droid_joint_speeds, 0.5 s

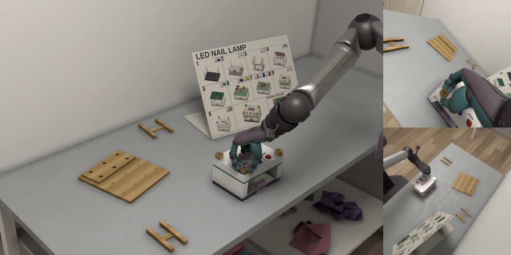R joints 25 92 66 116 38 -65 -89, 457 228 108, -1 0 -100, 95 31 -1, 17, tips 15 30 124, 24 64 125, 6 61 124, -10 43 56, -22 42 51. Torso joints 814. Base. Camera -275 1162 891, 62 -61 -49, -69 -73 3

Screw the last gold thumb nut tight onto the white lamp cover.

[-0.07, 0.03, 0.03, -0.03, 0.03, -0.18, 0.17, 0.98, 0.000, 0.000, 0.000, 0.000, 0.000, 0.000, 0.000, 0.000, 0.000, 0.000, 0.000, 0.000, 0.000, 0.000, 0.000, 0.000, 0.000, 0.000, 0.000]
